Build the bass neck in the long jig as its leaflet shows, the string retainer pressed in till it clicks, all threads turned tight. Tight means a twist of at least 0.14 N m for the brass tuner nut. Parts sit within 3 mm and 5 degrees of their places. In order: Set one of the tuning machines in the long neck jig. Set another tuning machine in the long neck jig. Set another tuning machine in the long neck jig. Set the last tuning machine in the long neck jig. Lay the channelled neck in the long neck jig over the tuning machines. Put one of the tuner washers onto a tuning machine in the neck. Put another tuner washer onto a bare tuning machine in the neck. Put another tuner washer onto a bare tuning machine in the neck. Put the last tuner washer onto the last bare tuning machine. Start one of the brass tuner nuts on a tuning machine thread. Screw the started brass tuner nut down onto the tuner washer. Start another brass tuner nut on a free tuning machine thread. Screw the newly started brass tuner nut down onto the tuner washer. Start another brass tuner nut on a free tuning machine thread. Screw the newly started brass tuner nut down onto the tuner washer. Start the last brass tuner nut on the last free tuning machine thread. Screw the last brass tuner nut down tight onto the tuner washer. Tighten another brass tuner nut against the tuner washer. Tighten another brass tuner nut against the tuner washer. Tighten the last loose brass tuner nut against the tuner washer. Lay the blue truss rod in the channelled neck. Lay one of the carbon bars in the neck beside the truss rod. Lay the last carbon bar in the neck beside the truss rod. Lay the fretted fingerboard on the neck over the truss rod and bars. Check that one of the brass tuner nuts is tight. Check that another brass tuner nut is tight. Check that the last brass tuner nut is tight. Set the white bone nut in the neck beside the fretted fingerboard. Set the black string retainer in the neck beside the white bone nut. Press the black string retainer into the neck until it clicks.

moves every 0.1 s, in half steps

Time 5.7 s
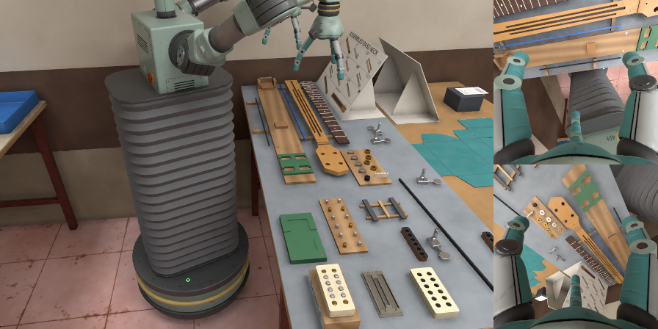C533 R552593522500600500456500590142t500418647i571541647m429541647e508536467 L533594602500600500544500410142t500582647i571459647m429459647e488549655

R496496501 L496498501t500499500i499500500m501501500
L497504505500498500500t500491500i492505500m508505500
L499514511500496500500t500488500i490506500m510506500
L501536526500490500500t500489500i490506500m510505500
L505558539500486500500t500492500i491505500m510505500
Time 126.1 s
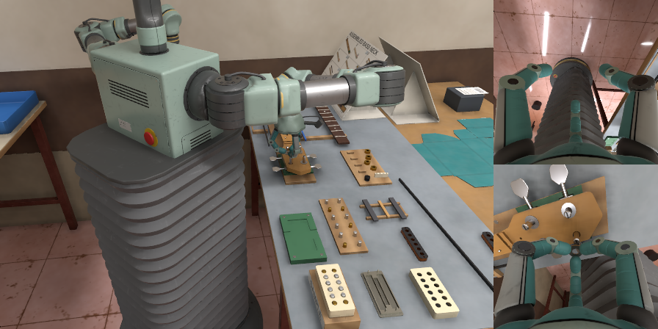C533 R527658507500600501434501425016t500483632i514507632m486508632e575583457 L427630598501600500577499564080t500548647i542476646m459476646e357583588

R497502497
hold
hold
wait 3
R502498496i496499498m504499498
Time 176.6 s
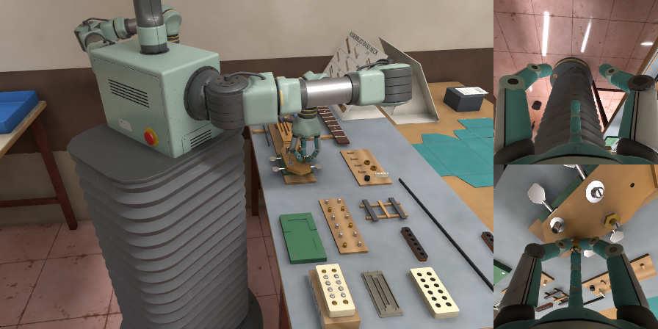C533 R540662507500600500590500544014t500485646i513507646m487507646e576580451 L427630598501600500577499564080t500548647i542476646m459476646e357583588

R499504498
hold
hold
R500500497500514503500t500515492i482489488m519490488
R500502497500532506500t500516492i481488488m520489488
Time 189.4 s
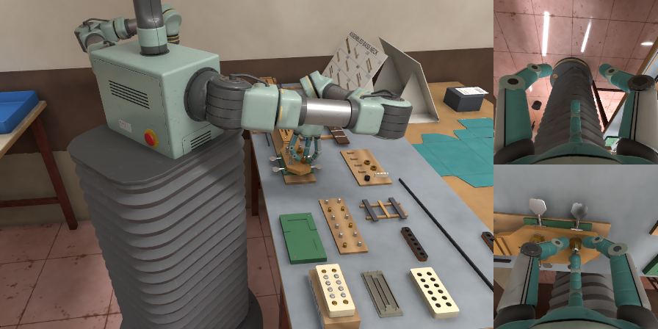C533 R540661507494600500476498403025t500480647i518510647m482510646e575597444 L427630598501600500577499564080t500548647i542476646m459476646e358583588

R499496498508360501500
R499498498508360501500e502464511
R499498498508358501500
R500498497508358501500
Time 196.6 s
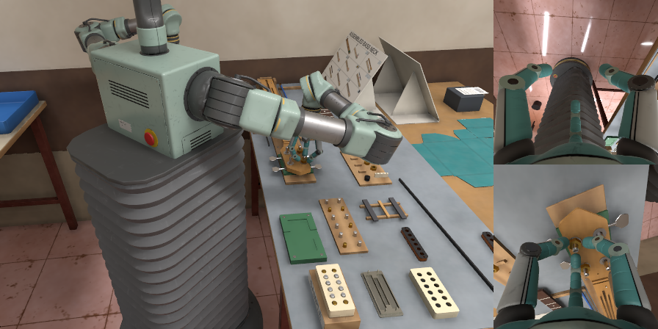C533 R540661507494600500422495562025t500480646i518510646m482510646e572611443 L427630598501600500577499564080t500548647i542476646m459476646e357583588

R499498498508358501500
R499498498508358501500
R500498497508360501500
R500498497508360501500
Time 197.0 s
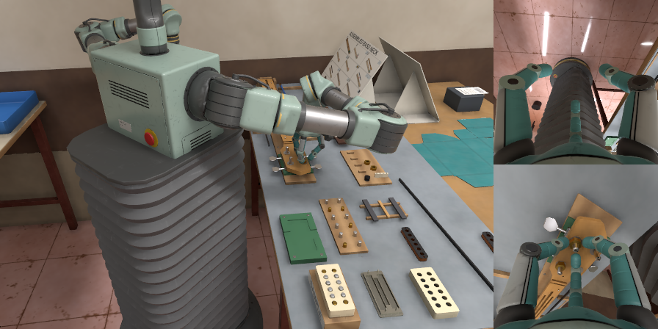C533 R540661507494600500400494493025t500480646i518510646m482510647e574605444 L427630598501600500577499564080t500548647i542476646m459476646e357583588

R500498497508360501500
R499498498510358499500
R499498498510358499500
R499498498508360501500
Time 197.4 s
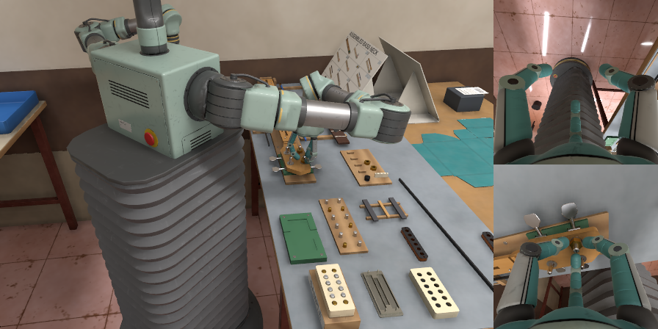C533 R540661507494600500446497416025t500480646i518510646m482510647e575599444 L427630598501600500577499564080t500548647i542476646m459476646e357583588

R500496497508360501500
R500496497508360501500
R500498497508358501500
R500498497508358501500
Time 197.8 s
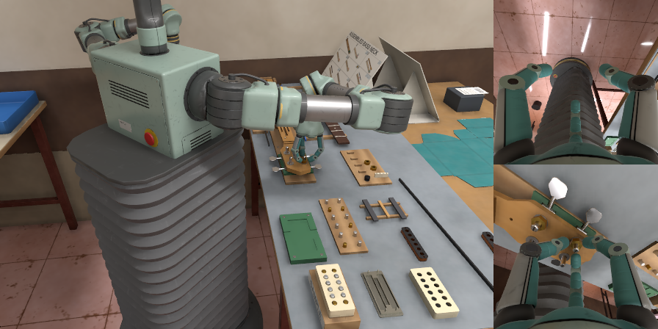C533 R540661507494600500515501401025t500480646i518510646m482510647e576593445 L427630598501600500577499564080t500548647i542476646m459476646e357583588

R499498498508360501500
R499498498508360501500
R499498498508360501500
R500498497508358501500
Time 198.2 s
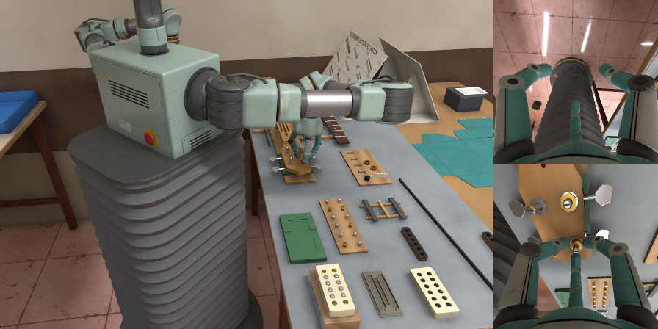C533 R540661507494600500583505445025t500480646i518510646m482510647e576588447 L427630598501600500577499564080t500548647i542476646m459476646e357583588

R500498497508358501500e501464513
R500502497508358501500
R499506498508364501500
R499510498506390498500
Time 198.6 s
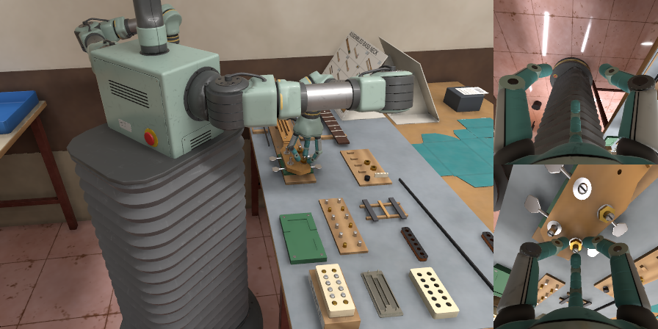C533 R540662507494600500594505535025t500480646i518510646m482510647e576582448 L427630598501600500577499564080t500548647i542476646m459476646e357583588

R499510498505420496500t500503500i497498500m503498500
R500508497503456495500t500504500i496498500m504497500
Rt500504500i496497500m504497500
Rt500502500i497498499m503499499
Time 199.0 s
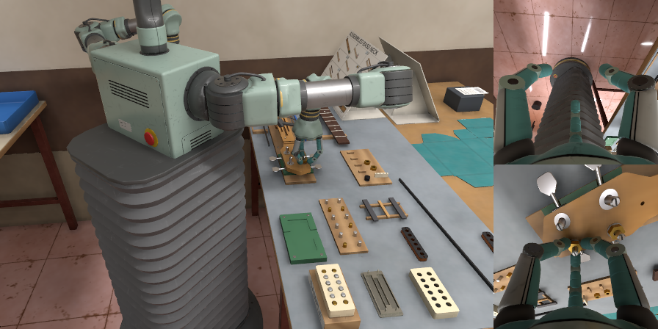C533 R540664507496600500576503565019t500482646i515509647m485508646e576581450 L427630598501600500577499564080t500548647i542476646m459476646e357583588

Rt500507497i491495495m509495495
R499500498t500513493i484491490m516491490
Rt500516492i481489488m519489488
Rt500515492
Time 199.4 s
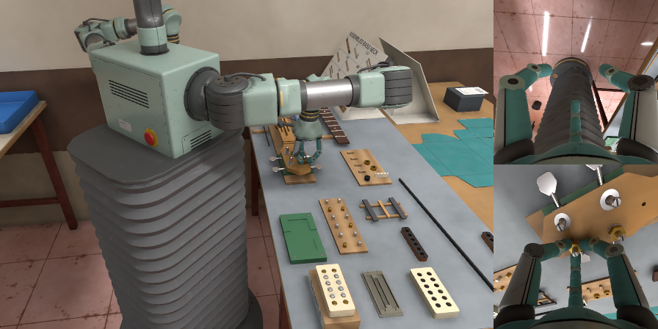C533 R540664507497600500575502566013t500485646i512507645m487507645e576581450 L427630598501600500577499564080t500548647i542476646m459476646e357583588

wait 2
R500498497500514503500
R500498497498532504500
R500498497497572505500
R499498498494608502500
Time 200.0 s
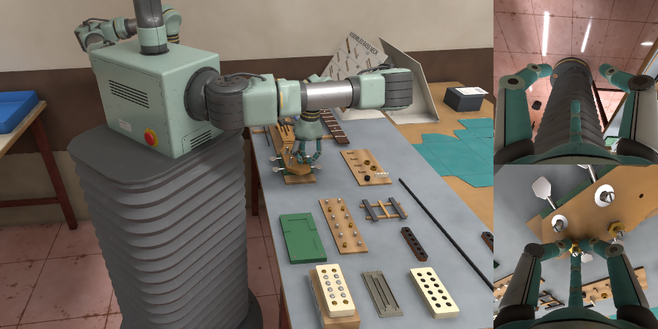C533 R540664507495600500585504553013t500485645i512507645m488507645e576582449 L427630598501600500577499564080t500548647i542476646m459476646e357583588

R499498498493634501500
R499498498492644499500
R499498498493646501500
R499498498492648499500
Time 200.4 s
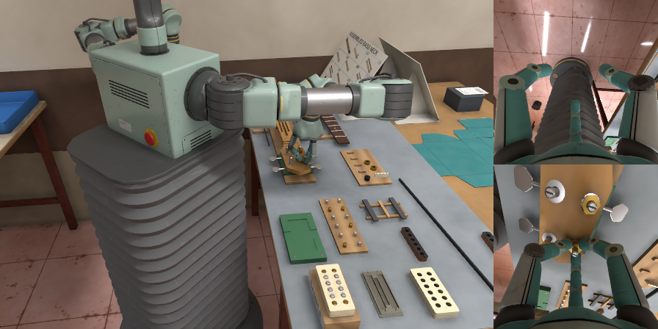C533 R540664507495600500597505474013t500485645i512507645m488508645e576588447 L427630598501600500577499564080t500548647i542476646m459476646e357583588

R499498498492646499500
R499498498492646499500
R499498498493646501500i482491489m517488488
R499498498493648501500
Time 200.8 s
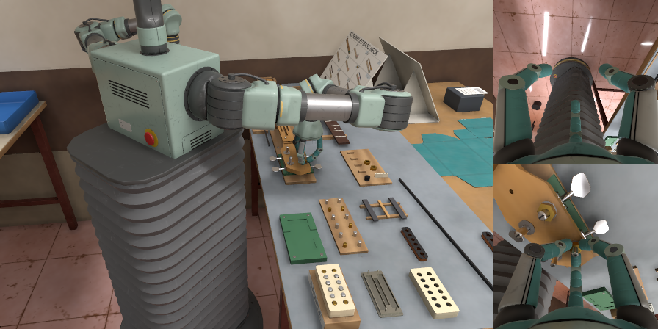C533 R540664507495600500543502410013t500485645i512507645m487508645e576594446 L427630598501600500577499564080t500548647i542476646m459476646e357583588

R499498498492648499500
R499498498492646499500
R499498498492646499500
R499498498492646499500
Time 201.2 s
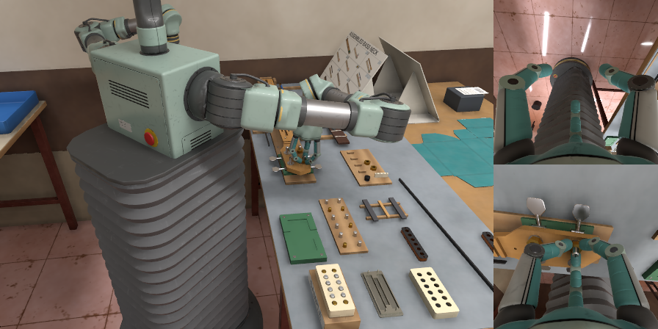C533 R540664507495600500460498409013t500485645i512507645m488508645e575600444 L427630598501600500577499564080t500548647i542476646m459476646e357583588

R499498498490648501500e494530500
R499498498490648501500
R499498498493646501500
R499498498493646501500
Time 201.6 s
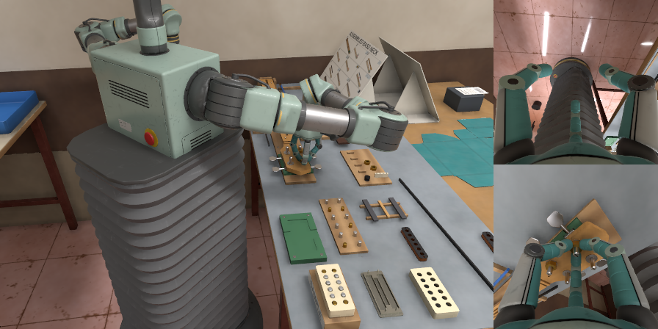C533 R540664507495600500404495472013t500486645i513508645m488508645e574605444 L427630598501600500577499564080t500548647i542476646m459476646e357583588

R500498497493646501500
R499498498490648501500
R499498498490648501500
R499498498490646501500
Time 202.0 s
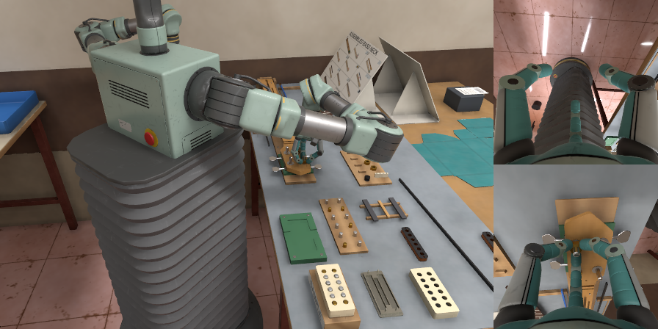C533 R540664507495600500416496555013t500486645i513508646m488508645e572612443 L427630598501600500577499564080t500548647i542476646m459476646e357583588

R499498498493646501500
R499498498493638501500t500510495i485492491m513490492
R497498497494600500500t500503499i495497498m504496498
R499496498t500499500i500501500m499500500
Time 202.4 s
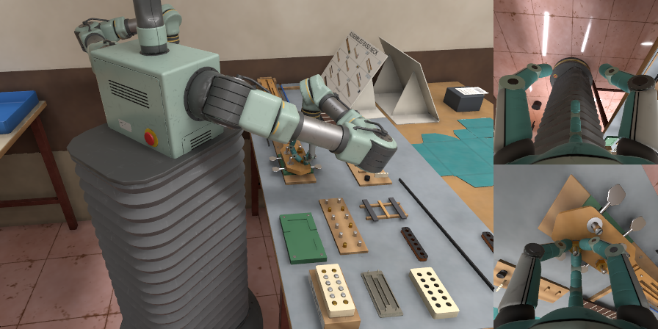C533 R540664507494600500474498597014t500485645i513507646m488508645e569619443 L427630598501600500577499564080t500548647i542476646m459476646e357583588

Rt500499500i501502500m498501500
Rt500499499i501502499m498501500
hold
Rm499500500
hold
R500496497t500499500i501500500m499500500
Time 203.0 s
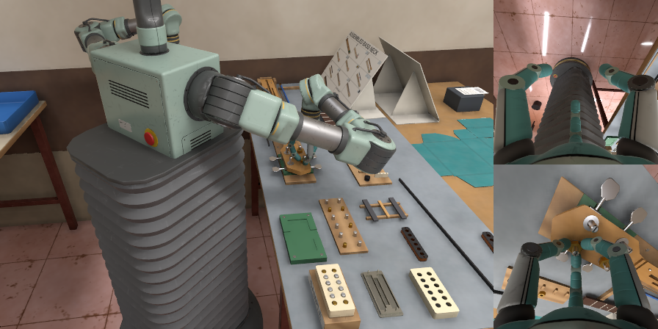C533 R540664507494600500488500599019t500482645i515509645m485509645e569619443 L427630598501600500577499564080t500548647i542476646m459476646e357583588

R500486497
R500474497
R510456499503490500500t500499501i502501501m498501501
R525446502503474500500t500498501i502501501
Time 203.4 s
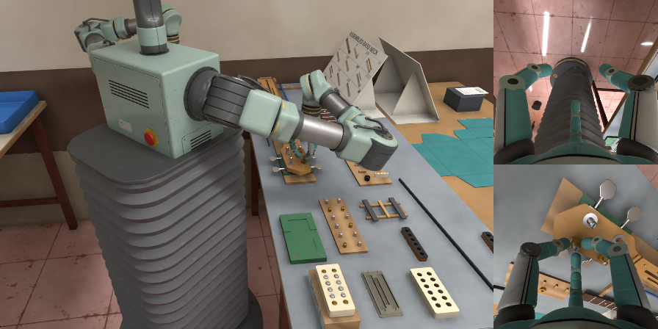C533 R541659507494600500485499599022t500481645i516510646m484510646e570617444 L427630598501600500577499564080t500548647i542476646m459476646e357583588

R560448508504444499500t500498501i502501501m498501501
R591462513503414497500t500498501m498501501
R615482516505392496500
R624496516505382496500i501500500
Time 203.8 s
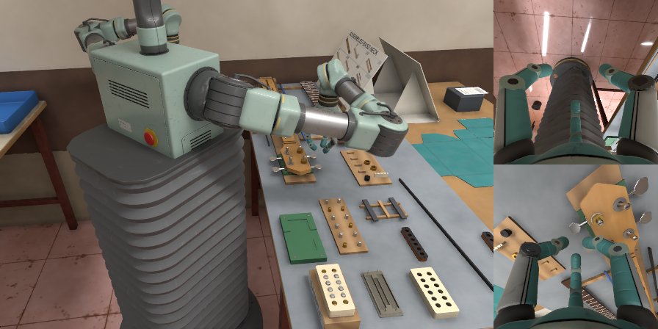C533 R556654510496600500440498580025t500479646i518510646m482511647e574606442 L427630598501600500577499564080t500548647i542476646m459476646e357583588

R628508515506378495500
R628514515506378495500
R629522517506376495500
R625528518503378495500
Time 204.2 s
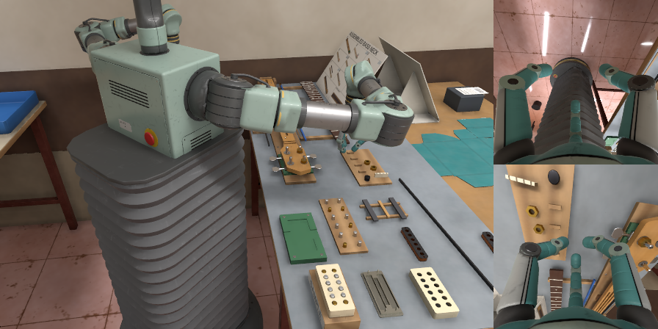C533 R578657513498600500402498520026t500479647i518510646m482511647e575599441 L427630598501600500577499564080t500548647i542476646m459476646e357583588

R615536516503388495500
R598540512503404495500
R566540508502432496500
R535534504500460497500
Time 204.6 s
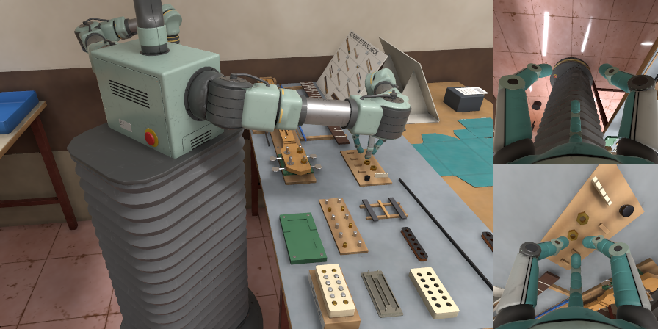C533 R594664515499600501405500468026t500479647i518510646m482511647e575598446 L427630598501600500577499564080t500548647i542476646m459476646e357583588

R511522501
R502510499
hold
hold
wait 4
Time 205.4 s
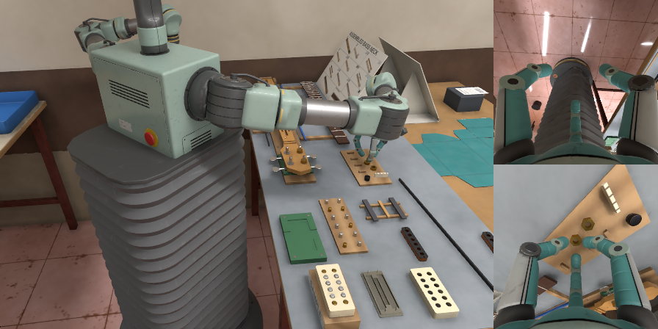C533 R595666515500600500407500464026t500479647i518510646m482511647e575599447 L427630598501600500577499564080t500548647i542476646m459476646e357583588

hold
R496510498
R496522498
R497530500
R499528498
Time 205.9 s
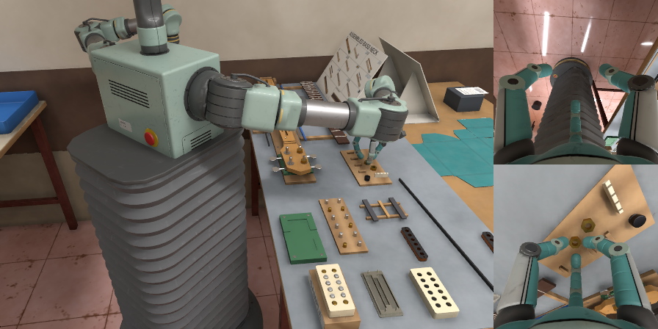C533 R595668515500600500407500464026t500479647i518510646m482511647e575600448 L427630598501600500577499564080t500548647i542476646m459476646e357583588

R500518497
hold
hold
Rt500504500i497498500m503497500
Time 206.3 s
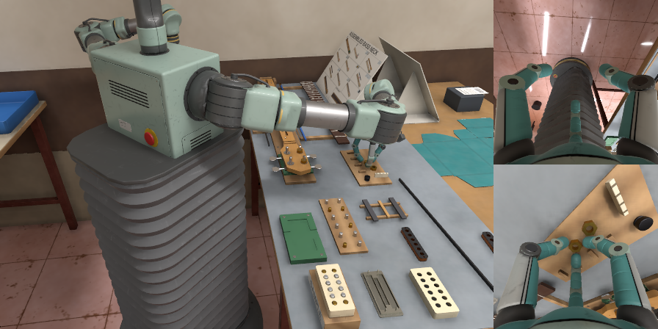C533 R595671515500600501407500464026t500479646i518510646m482511647e574602448 L427630598501600500577499564080t500548647i542476646m459476646e357583588

Rt500505500i496498500m504497500
Rt500505500m504497500
Rt500505500i496498500m504497500
Rt500505500i496498500m504497500
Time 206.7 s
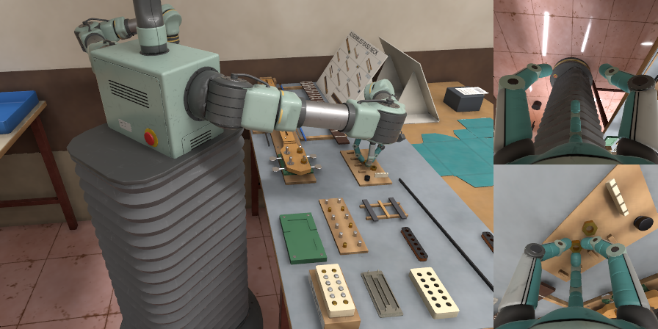C533 R595671515500600501407500464017t500484647i515509647m486509647e574602448 L427630598501600500577499564080t500548647i542476646m459476646e357583588

Rt500502499i498498499m503498499
Rt500506496i492495495m509495495
Rt500511494i486492491m515491491
Rt500513493i484491490m516491490
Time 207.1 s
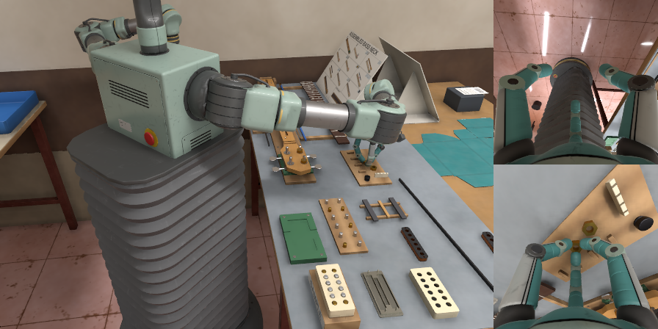C533 R595671515500600501407500464015t500485646i514508646m487508646e574602448 L427630598501600500577499564080t500548647i542476646m459476646e357583588

Rt500512494i485491492
hold
hold
R499490498
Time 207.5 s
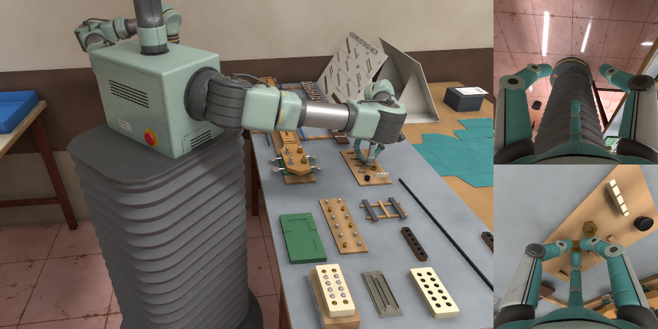C533 R595671515500600501407500464013t500486646i513508646m487507646e574602448 L427630598501600500577499564080t500548647i542476646m459476646e357583588

R496480498500496500500
R484466500500478500500
R469460501500456500500
R449458502500428500500
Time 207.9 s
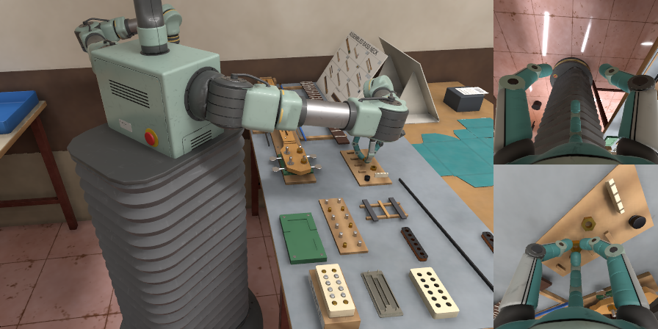C533 R594668515500600500409500459014t500486646i513508646m487507646e575599447 L427630598501600500577500564080t500548647i542476646m459476646e357583588

R432460504500406500500
R422466505500390500500
R419470505500384500500
R419472505500382500500
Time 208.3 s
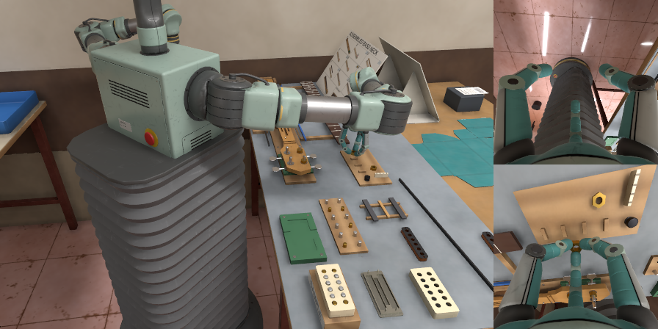C533 R583662516500600500444501417014t500486646i513508646m487507646e576594446 L427630598501600500577499564080t500548647i542476646m459476646e357583588

R417474506500382500500
R416474505500382500500
R417476506500382500500
R416478505500382500500
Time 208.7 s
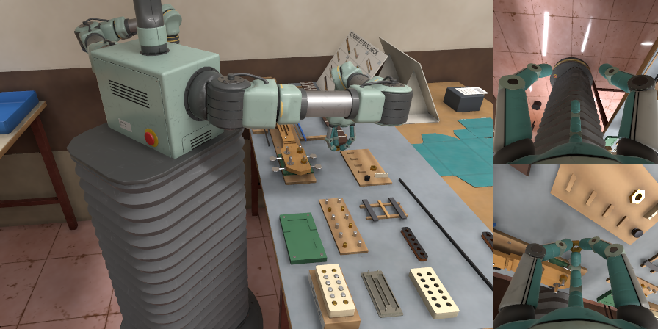C533 R567658518501600501519500402014t500486646i513508646m487507646e576589448 L427630598501600500577499564080t500548647i542476646m459476646e357583588

R417480506500382500500
R417480506500382500500
R419482505500384500500
R418484503498382501500
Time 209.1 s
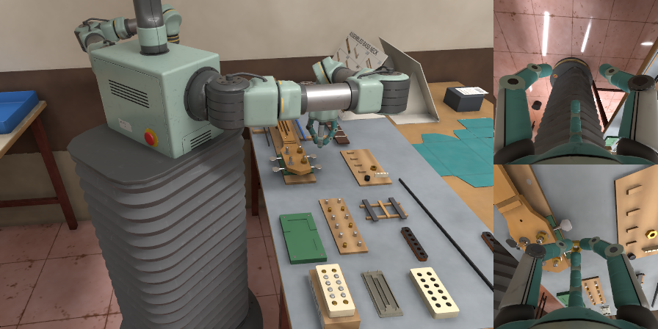C533 R555655519501600501572500431014t500486646i513508646m487507646e575585453 L427630598501600500577499564080t500548647i542476646m459476646e357583588

R419484505500382500500
R419486505500382500500
R419488505500386500500
R426494504500394500500
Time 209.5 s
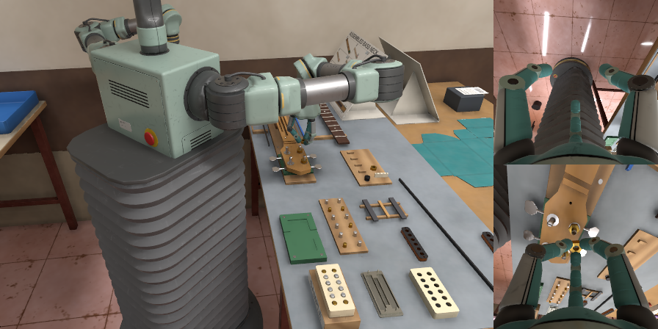C533 R539653521501600501600499502014t500486646i513508646m487507646e574580460 L427630598501600500577499564080t500548647i542476646m459476646e357583588

R436502503500408500500
R456510501500434500500
R472514498500460500500
R487512498500482500500
